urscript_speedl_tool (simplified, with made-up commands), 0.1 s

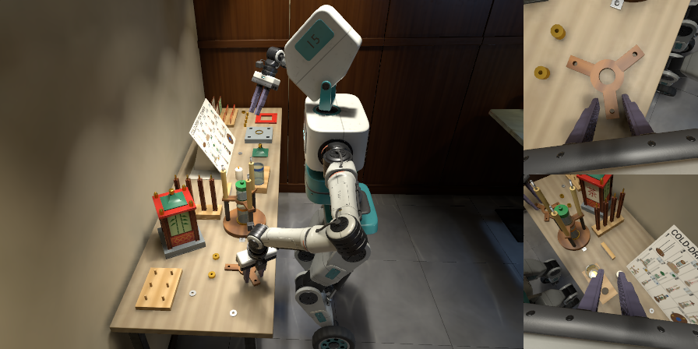R -52 692 1534, -38 87 -33, -66 0 75, 28. L -60 1041 891, -11 97 23, 90 0 43, 46. Base. Camera 1060, -2 56 83, 100 3 0

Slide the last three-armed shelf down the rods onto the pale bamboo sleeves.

right: speedl(in_tool([0.000, 0.000, 0.000, 0.00, 0.00, 0.00]), a=5)
right: rq_move(199)
left: speedl(in_tool([0.000, 0.000, 0.000, 0.00, 0.00, 0.00]), a=5)
left: rq_move(163)
set_base([0.000, 0.000, 0.00])
